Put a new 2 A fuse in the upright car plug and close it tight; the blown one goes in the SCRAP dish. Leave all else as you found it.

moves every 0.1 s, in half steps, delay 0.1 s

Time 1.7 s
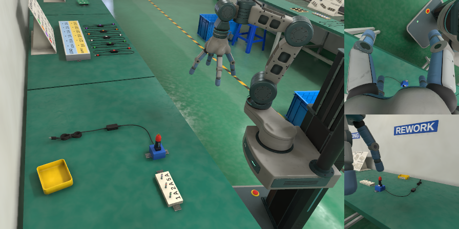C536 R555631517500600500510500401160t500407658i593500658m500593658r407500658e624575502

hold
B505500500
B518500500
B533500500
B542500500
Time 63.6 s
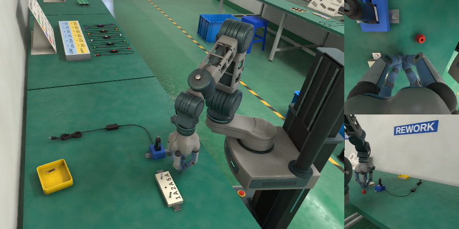C536 R522677422500600500592500461000t500492659i510500658m500511658r491500658e558574471

R495412505e516498537
R479410518
R459424535
R439450549
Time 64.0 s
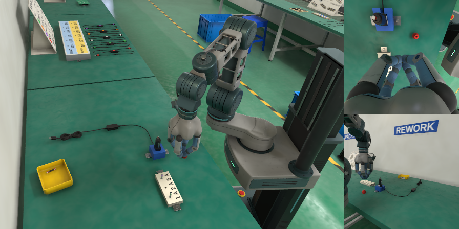C536 R520660424500600500592500461000t500492659i510500658m500511658r491500658e562573478

R426478561
R427498563
R438510553
R456514537
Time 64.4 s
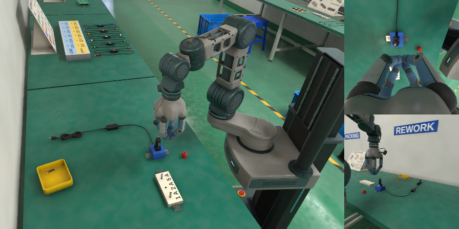C536 R507654435501600500592500461000t500492659i510500658m500511658r491500658e561573480

R477518519i493501496m500489494r508501495
R490514506i493501496r508501495
R498508501i493501496r508501495
Ri493501496r508501496
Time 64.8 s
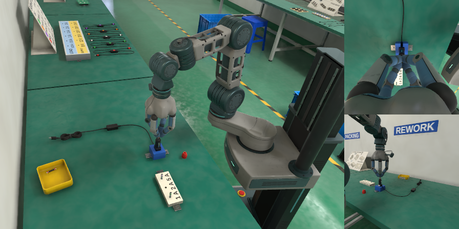C536 R500657440500600500592500461000t500492659i510500658m500511658r491500658e558574479

Ri493501496r508501496
Ri493502496r508502496
Ri493502497r509502496
R500500500i493502497r509502496
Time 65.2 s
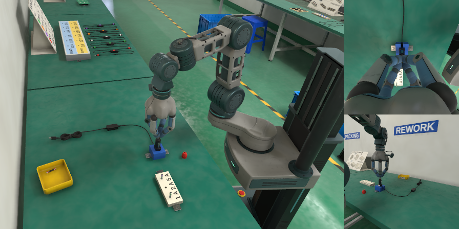C536 R500658440500600500592500461000t500492659i510500657m500511658r491500658e558574479

R500502500i493502497r508502496
R500504500i493502496r508502495
R500506500i493502496r508502495
R500506500i493502496r508502495
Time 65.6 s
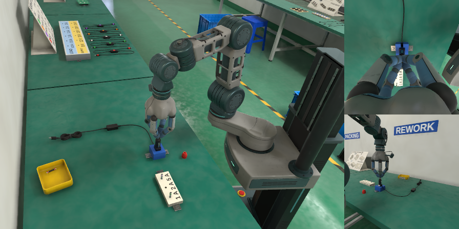C536 R500658440500600500592500461000t500492659i510500658m500511658r491500658e558574479

R500506500i493502496r508502496
R500504500i493502496r508502496
Ri493502496r508502496
R500500500i493502497r508502496
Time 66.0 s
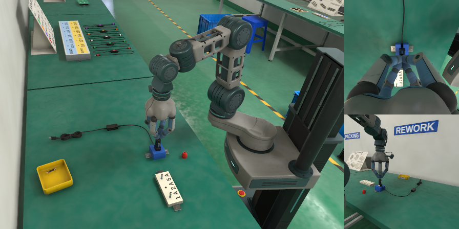C536 R500659440500600500592500461000t500492659i510500657m500511658r491500658e558574479

Ri493502497r508502496
Ri493502497r508502496
Ri493502496r508502496
Ri493502496r508502496
Ri493502496r508502496
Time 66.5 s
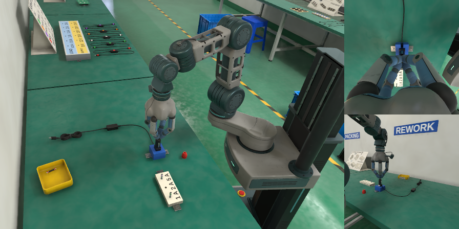C536 R500659440500600500592500461000t500492659i510500658m500511658r491500658e558574479

Rt500506497i495502498m500491496r506502497
Rt500502499i498501499m500497498r502501499
Rt500499500i501500500m500501500r499500500
Rt500497500i503500500m500503500r497500500
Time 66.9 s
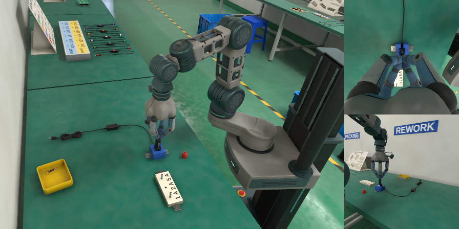C536 R500659440500600500592500461001t500492659i511500658m500512658r490500658e558574479

Rt500495500i505500500m500505500r495500500
Rt500483499i513500499m500513499r486500499
Rt500487499i509500500m500510499r490500500
Rt500493499m500505500
